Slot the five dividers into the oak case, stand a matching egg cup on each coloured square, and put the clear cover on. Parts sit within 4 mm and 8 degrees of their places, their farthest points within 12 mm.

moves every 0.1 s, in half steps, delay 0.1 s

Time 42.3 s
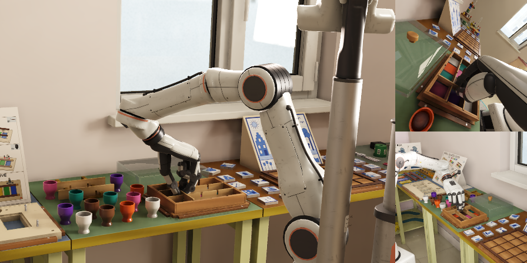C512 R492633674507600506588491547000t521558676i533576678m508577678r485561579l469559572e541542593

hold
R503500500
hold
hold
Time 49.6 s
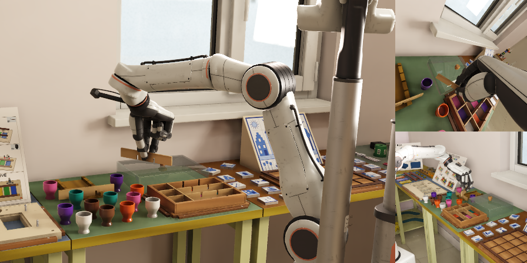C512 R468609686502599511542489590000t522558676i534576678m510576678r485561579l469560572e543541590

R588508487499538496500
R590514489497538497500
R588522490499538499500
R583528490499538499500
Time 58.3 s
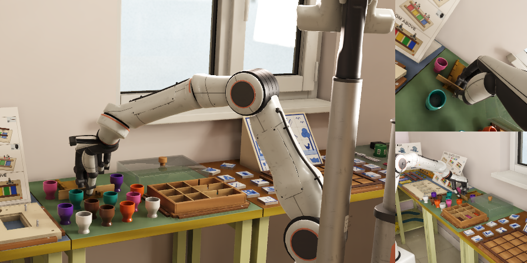C512 R424635678492599512452486586005t521551676i534578678m509576678r486557594l470555584e534546594

Rt500503500i500495500m500500499
Rt500504500
R503496500500502500500t501510497i499495498m499493497r500500498l501500499
R503478500t502521492i497490495m498486494r500500496l501501496
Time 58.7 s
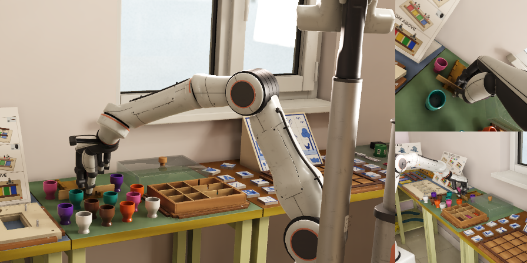C512 R424635678492599512452486586001t522553677i534575679m509576678r486557594l470555584e534546594

R504458499500504500500t503531487i496485493m498482492r500500496
R517446501500514500500m499484492r500500496l501501496
R535446503500526500500i496485494m499484492r500500496l501501497
R555454507500532500500r500501496l501501497
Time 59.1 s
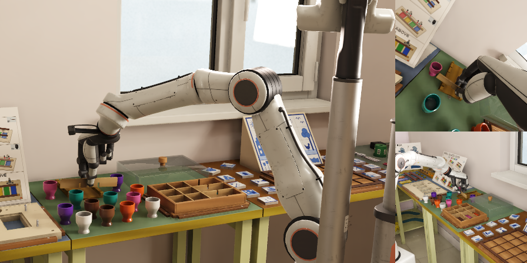C512 R426627678493599512459486590000t522555676i534574678m510573678r486557589l470557579e536544592

R569464507499536499500r500501496l500501497
R579474509499538499500
R582480509499538499500m499485492r500501496l500501497
R582488509499538499500
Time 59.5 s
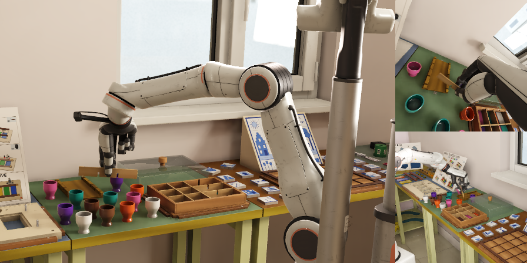C512 R441620680495599513484486598000t521555676i533574678m508573678r486558585l470558576e541541589

R582490509500538497500r500501496l500501497
R585492510500538497500
R585494510499538496500t503531487r499502498
R583498511497538497500
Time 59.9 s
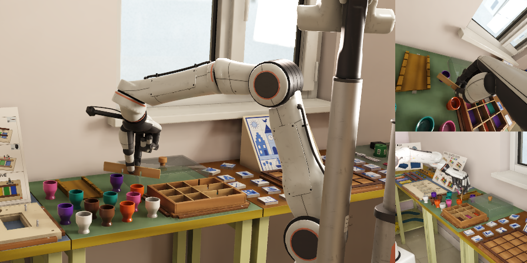C512 R458618682499599513512487598000t522555676i532574678m509573678r486559580l469559573e546539587

R583498511499538499500
R585500510500538497500
R585500510499538496500
R583500511497538497500
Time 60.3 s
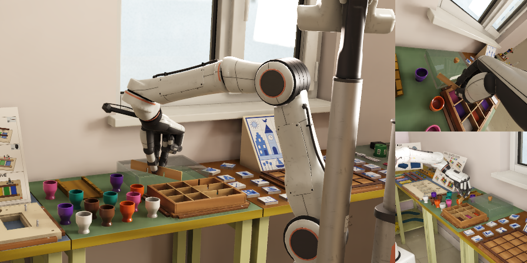C512 R476618684502599512539488591000t521555676i533574678m509573678r486560580l469559572e550538586

R582502509499538499500
R585504510499538499500
R586504511497538497500
R585506510497538497500
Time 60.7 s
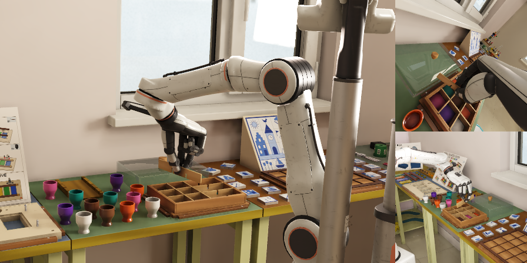C512 R494619685505599510562489577000t521555676i533574678m509573678r486560580l469559572e552537587

R582510509500538497500
R579514509500536497500
R573518509497534497500
R549524506499526499500
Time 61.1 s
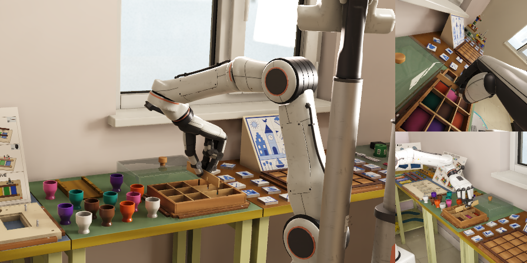C512 R511621687507599507581490558000t521555676i533574678m509573678r486560580l469559572e554537589

R530526503500518497500
R514518501
R506504500
R503498500
